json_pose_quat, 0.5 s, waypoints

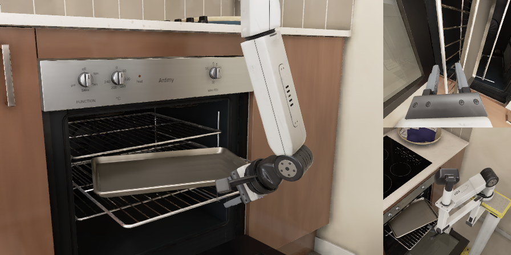R 363 174 0, 81 11 -57, 56 7 82, 31. Camera -185 675 306, 78 -58 -21, -60 -80 0
{"arm": {"position": [0.363, 0.174, 0.000], "rotation": [0.304, 0.583, 0.667, 0.351], "gripper": 0.031}}

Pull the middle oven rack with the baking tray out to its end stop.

{"arm": {"position": [0.329, 0.167, 0.035], "rotation": [0.274, 0.598, 0.681, 0.321], "gripper": 0.068}}
